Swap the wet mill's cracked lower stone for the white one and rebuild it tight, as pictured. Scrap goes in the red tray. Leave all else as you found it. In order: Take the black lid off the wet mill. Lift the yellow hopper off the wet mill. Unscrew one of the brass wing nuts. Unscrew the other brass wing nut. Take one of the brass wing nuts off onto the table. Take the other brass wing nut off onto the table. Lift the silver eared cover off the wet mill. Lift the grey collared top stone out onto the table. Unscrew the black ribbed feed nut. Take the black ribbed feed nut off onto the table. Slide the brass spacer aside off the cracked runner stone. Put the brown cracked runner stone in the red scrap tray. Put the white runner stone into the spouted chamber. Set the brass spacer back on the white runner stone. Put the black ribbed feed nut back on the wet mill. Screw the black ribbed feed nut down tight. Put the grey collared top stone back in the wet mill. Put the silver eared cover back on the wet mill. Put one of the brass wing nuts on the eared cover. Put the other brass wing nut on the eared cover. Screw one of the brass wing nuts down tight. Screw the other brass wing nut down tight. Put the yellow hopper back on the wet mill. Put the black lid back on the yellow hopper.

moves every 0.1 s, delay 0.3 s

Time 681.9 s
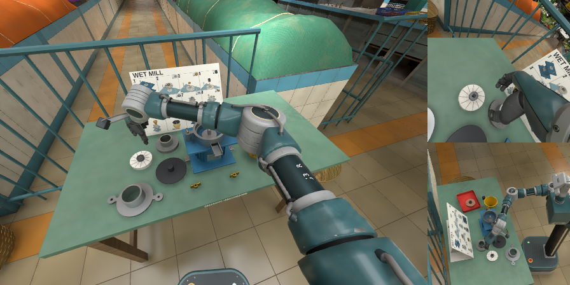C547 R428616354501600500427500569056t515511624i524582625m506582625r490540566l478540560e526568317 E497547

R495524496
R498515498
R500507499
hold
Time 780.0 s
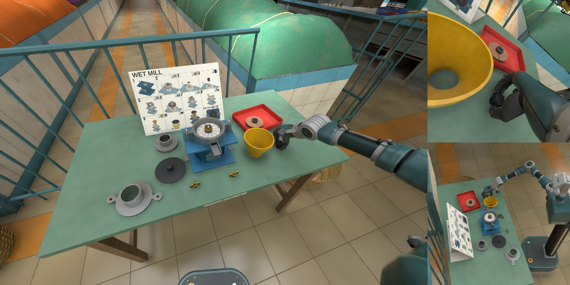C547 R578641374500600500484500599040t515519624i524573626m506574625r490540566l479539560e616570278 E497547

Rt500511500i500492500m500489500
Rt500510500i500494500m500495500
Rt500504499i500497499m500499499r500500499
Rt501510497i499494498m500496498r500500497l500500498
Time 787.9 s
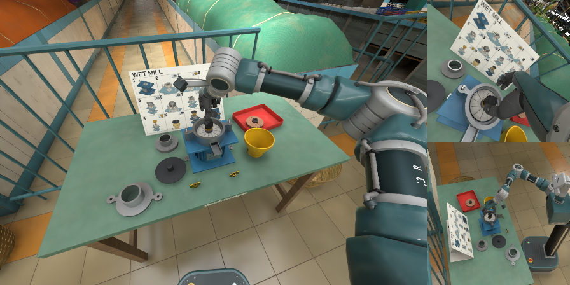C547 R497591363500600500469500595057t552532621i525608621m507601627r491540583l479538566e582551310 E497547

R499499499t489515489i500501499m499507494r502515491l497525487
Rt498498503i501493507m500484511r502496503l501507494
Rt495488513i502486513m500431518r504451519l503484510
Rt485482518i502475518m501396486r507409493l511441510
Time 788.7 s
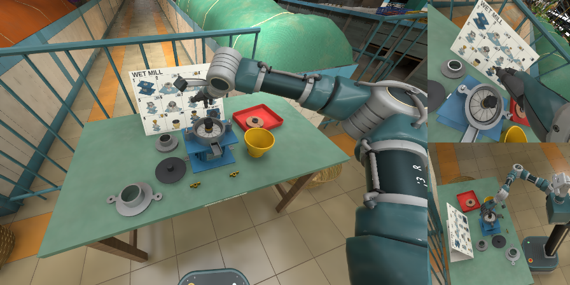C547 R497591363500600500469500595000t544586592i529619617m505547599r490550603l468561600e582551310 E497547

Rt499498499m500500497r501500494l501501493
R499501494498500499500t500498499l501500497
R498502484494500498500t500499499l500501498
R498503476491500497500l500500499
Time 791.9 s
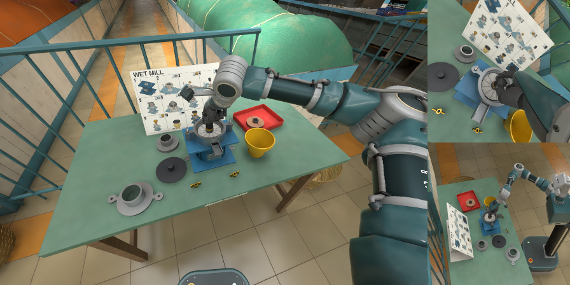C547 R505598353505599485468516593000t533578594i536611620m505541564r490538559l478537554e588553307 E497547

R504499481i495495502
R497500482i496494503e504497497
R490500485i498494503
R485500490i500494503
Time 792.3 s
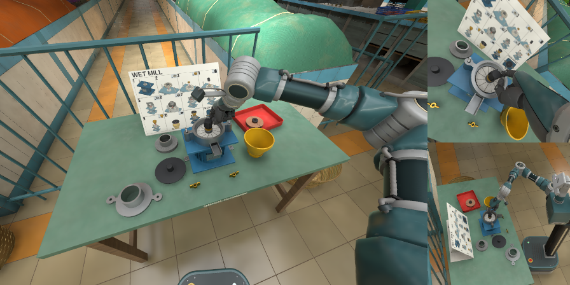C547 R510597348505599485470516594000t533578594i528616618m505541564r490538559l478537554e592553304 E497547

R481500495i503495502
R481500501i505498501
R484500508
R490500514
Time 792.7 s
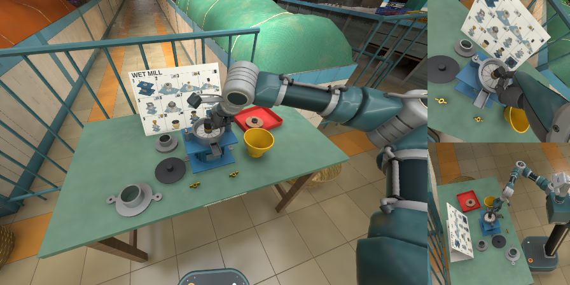C547 R505598345505599485470516594000t533578594i523607622m505541564r490538559l478537554e589552306 E497547

R496500517i503503499
R503500517i502504498
R510500515i501506498
R516500511i500507498
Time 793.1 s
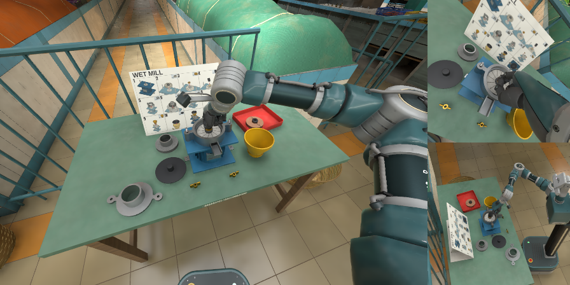C547 R501598348505599485469516594000t533578594i528603624m505541564r490538559l478537554e585552309 E497547

R519499505i496509497
R519499497i494504499
R515499489i493501500
R509500485i495498501e511498492
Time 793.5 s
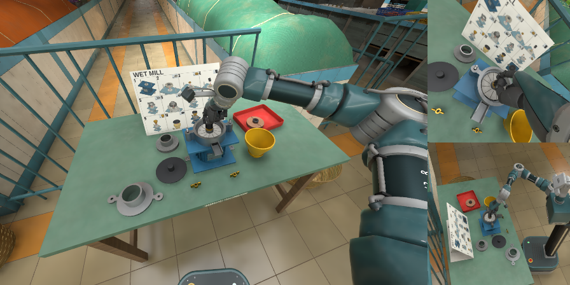C547 R505598353505599485468516593000t533578594i535612620m505541564r490538559l478537554e589553307 E497547

R502500483i497495502e508496494
R496500483
R489500486i500493503
R484500490i500492503
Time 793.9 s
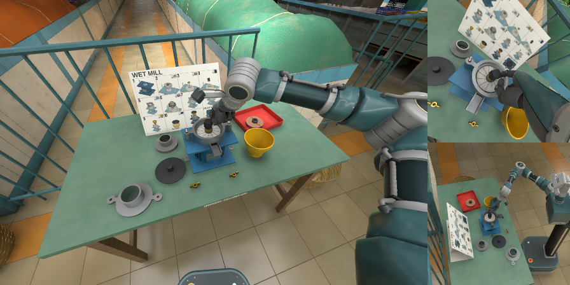C547 R509598349505599485470516594000t533578594i528618618m505541564r490538559l478537554e592552304 E497547

R480500495i503493503
R480500502i505496502
R484500510i505498501
R491500515
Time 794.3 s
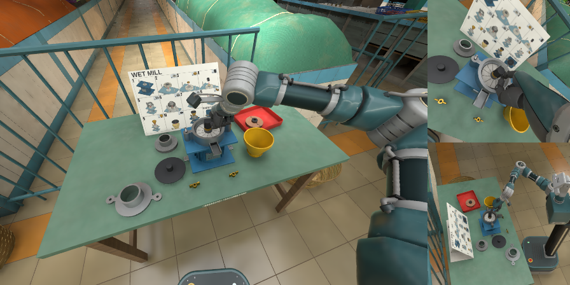C547 R506598344505599485471516594000t533578594i522609621m505541564r490538559l478537554e589551306 E497547

R498500517i505506498
R505500517i504507497
R511500515i502509497
R516500510i499507498
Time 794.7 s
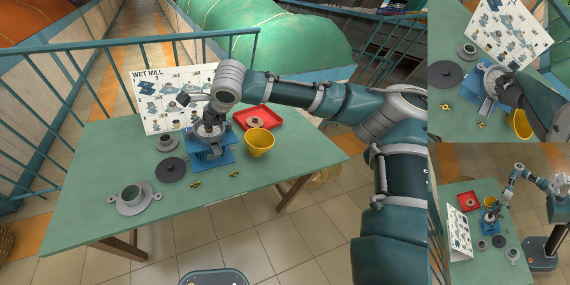C547 R501598348505599485469516594000t533578594i528601624m505541564r490538559l478537554e585552309 E497547

R519500503i496505498
R516499498i494501500
R509499497i494500501
hold
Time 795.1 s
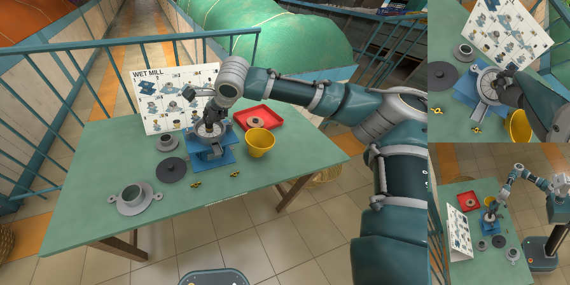C547 R506598352505599485469516594000t533578594i535615619m505541564r490538559l478537554e589553306 E497547

Ri495496502
Ri494493503
R502500499i494492503
R504499497i495492504
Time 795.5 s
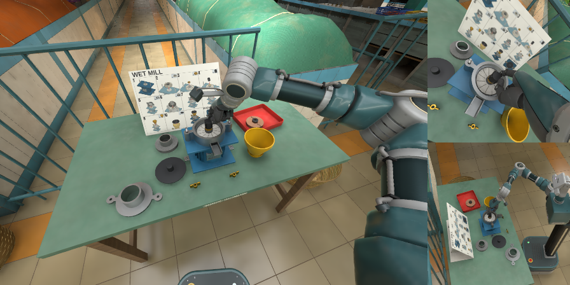C547 R508598352505599485469516594000t533578594i532618618m505541564r490538559l478537554e590553305 E497547

R505499495i496493503
R504499494i497492504
R503500494i496490504
R503500493i497489505
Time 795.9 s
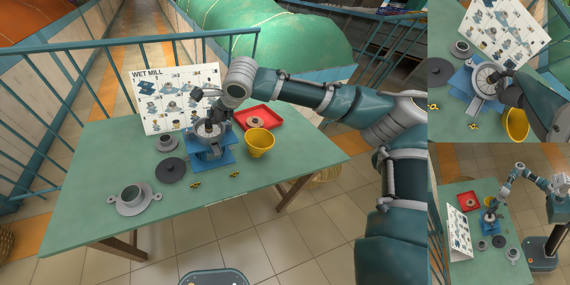C547 R509598351505599485469516594000t533578594i529616618m505541564r490538559l478537554e591553305 E497547

R503500492i497487505
R502500491i498486506
R501500491i498483506
R499499499500500500500i499482507
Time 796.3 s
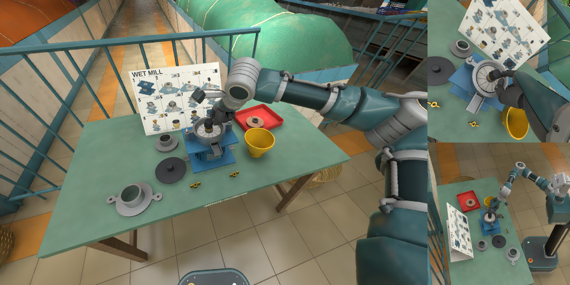C547 R509598349505599485469516594000t533578594i528618618m505541564r490538559l478537554e593553303 E497547

R499499501i499480507
Ri499481507
Ri499480506
Ri499479506
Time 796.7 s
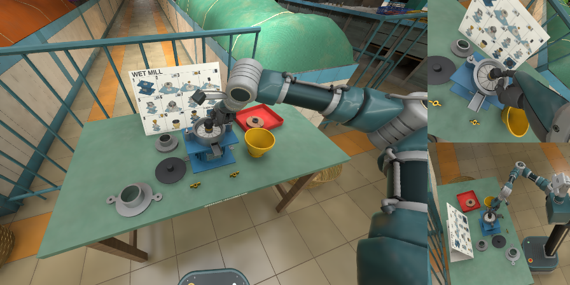C547 R509597349504599485470515594000t533578594i527615619m505541564r490538559l478537554e592553303 E497547

Ri499478506
R500499498i499478506
R499497503i499478506
R498492506i499478506
R499483504
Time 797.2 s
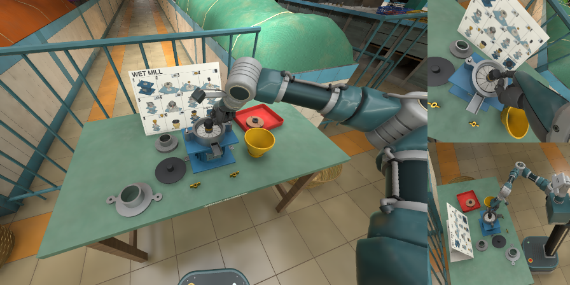C547 R509597350504599485470515594000t533578594i528612621m505541564r490538559l478537554e592553303 E497547

R496480501501500500500i498483503
R486488502502503500500i500489502
R474501509502507500500i501507499
R461510516503510500500i501513497e464497520
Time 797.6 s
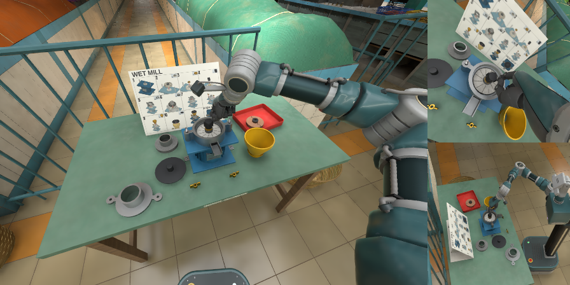C547 R508592352504599485470515594000t533578594i527592626m505541564r490538559l478537554e590551305 E497547

R452513518504512500500i501514497e453500523
R448514518504512500500i501510497e447501522
R448515517504512500500i501508498
R449516517505512500500
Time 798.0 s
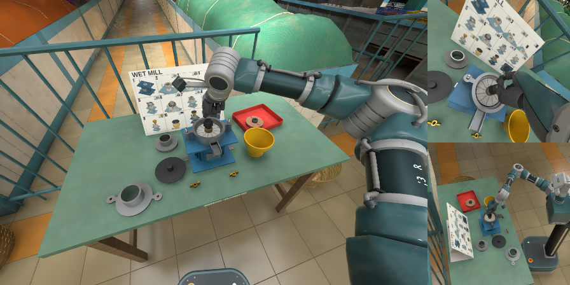C547 R494595358503599488483512598000t533578594i528602624m505541564r490538559l478537554e576550313 E497547

R449518517505512500500
R449520518504511500500i500500499
R450522518504511500500
R452524517504511500500e437514498
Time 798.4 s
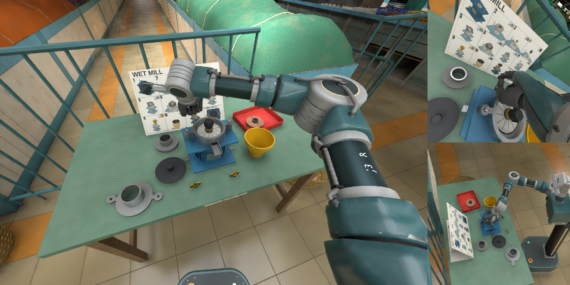C547 R474602366501600493499507600000t533578594i529610622m505541564r490538559l478537554e553552319 E497547

R455528515504510501500e440519494
R460532514504509501500
R469536510503507500500e452531487
R482534506e469527489
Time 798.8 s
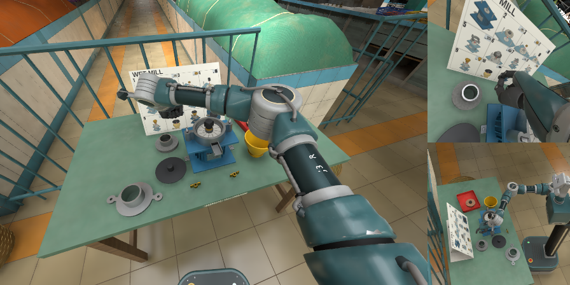C547 R454612373500600497514503599000t533578594i529609621m505541564r490538559l478537554e528559318 E497547

R493530502e486520493
R500522501
R500514499
R500505499
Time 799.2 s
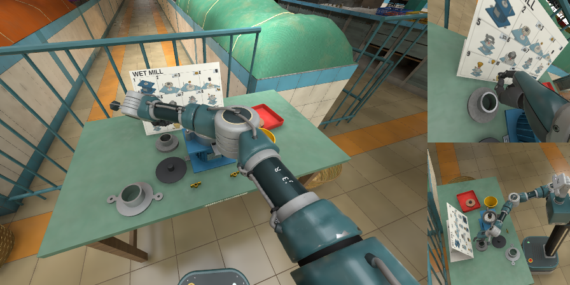C547 R445626376501600499521501598000t533578594i529609621m505541564r490538559l478537554e514569314 E497547

hold
R501500499
hold
hold
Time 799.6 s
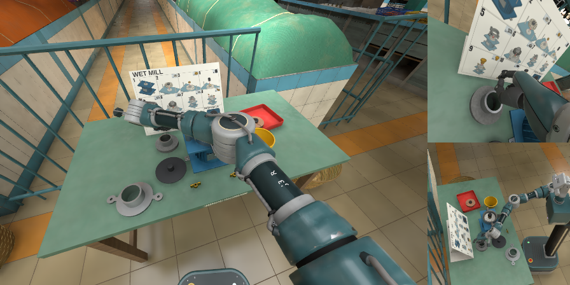C547 R445629376500600500521500598000t533578594i529609621m505541564r490538559l478537554e514571313 E497547

hold
R501499499
hold
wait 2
Rt500499501
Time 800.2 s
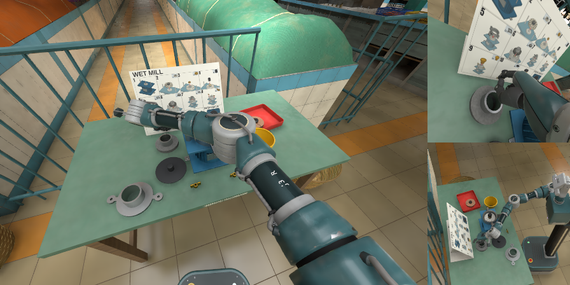C547 R445629376500600500521500598000t533578594i529609621m505541564r490538559l478537554e514571313 E497547

Rt499488513i499500501m500498508
Rt495463528i497498502m500505534r500500501l500500501
Rt490437531i495495504m500531555r500501503l501501502
Rt486424517i496496502m500565550r500502506l501501503
Rt486442503m501561528l501502504
Rt491466496m502537507
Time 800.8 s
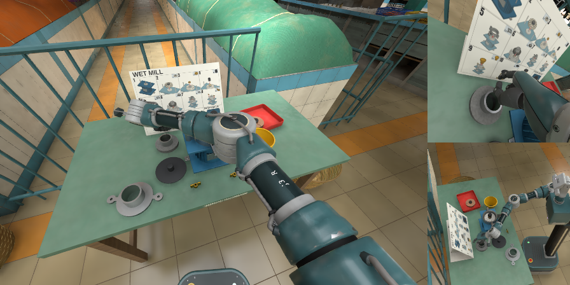C547 R445629376500600500521500598014t529547620i526608623m505544597r490538560l478537555e514571313 E497547

Rm501514499
Rr500501501
hold
R501503499t500504501i500491501m500495500
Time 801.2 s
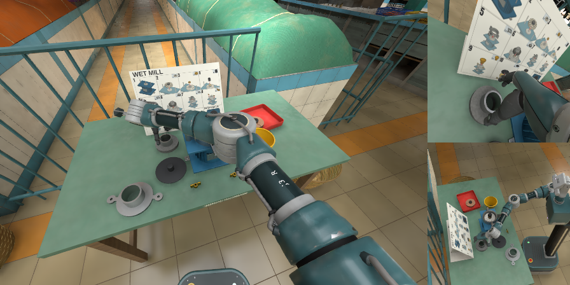C547 R445629376500600500521500598096t516490624i524605624m506603626r490540565l479539559e514571313 E497547

R501512498t500510501i500485501m500489500e501512497
R501519497t500515501i500484501m500487500e499520496
R501519497t500514500i500486500m500488500e499516496
R500513498t499512500i500486500m500488500
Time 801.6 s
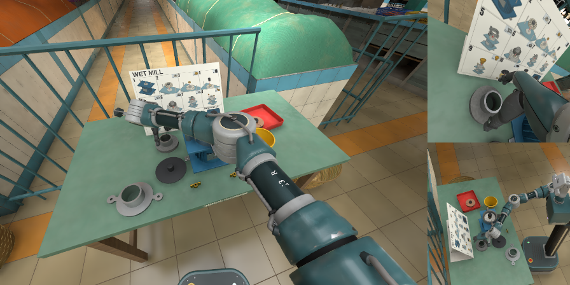C547 R445630376500600500520500598096t515490623i524600625m506604625r490540566l479539559e514572313 E497547

R500506499t499513500i500487500m500488500
Rt500514500i500488500m500488500
Rt500512500i500501500m500488500
Rt500502500i499498500m500499500
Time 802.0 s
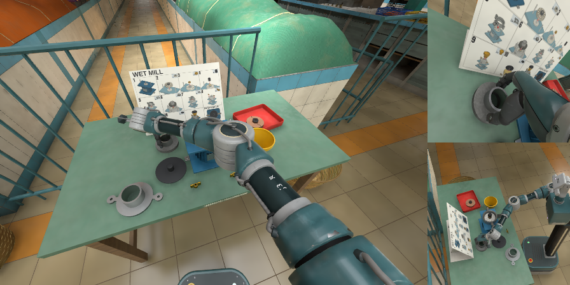C547 R445637376500600500520500598063t515507624i524581625m506588625r490540566l479539559e513577312 E497547

Rt501518497i499490498m500494498r500500498l500500499
Rt503533492i498480497m499486496r500500497l500500497
Rt504540488i498477495m499482494l501500497
Rt503539489m499482495r500500497
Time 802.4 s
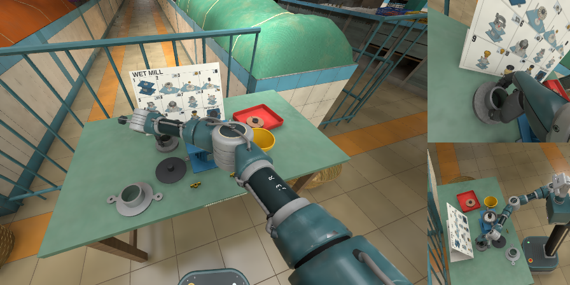C547 R445637376500600500521500598051t515514624i524579625m506580625r490540565l479539559e513577312 E497547

R501496499t503541487i498475494m500480494r500500497l501501498
R501486499l500500498
R501472499r500500497l500500498
R503456498501499500500l500500498
R507446496500497500500t505541487r500501497l500501498
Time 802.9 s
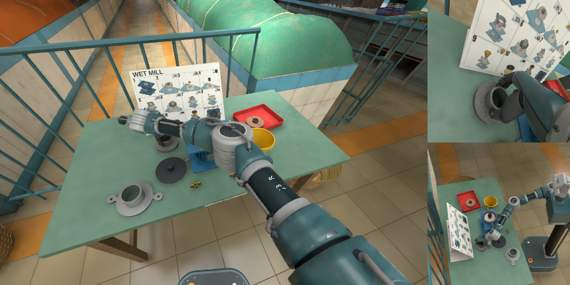C547 R446636376500600499521501598049t514515624i525578625m506580625r490540561l479540555e514576312 E497547

R513443496500496500500e524471509
R519445495500494500500e528470510
R525449493500492500500r499501499l500501498
R530452491500490500500
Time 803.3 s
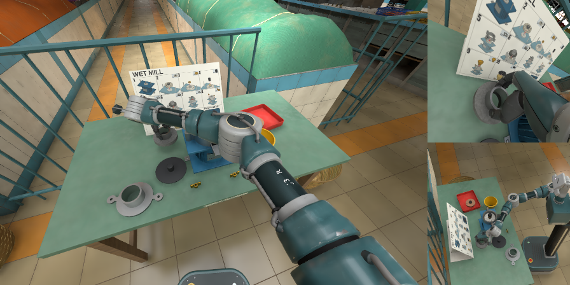C547 R448617375500600500517500598049t514515624i525578625m507580625r491541558l479540553e521567316 E497547

R535455490500489500500
R539460488499489500500t506541487r500501499
R543465487499488500500e551487499
R546470486499487500500e555489495
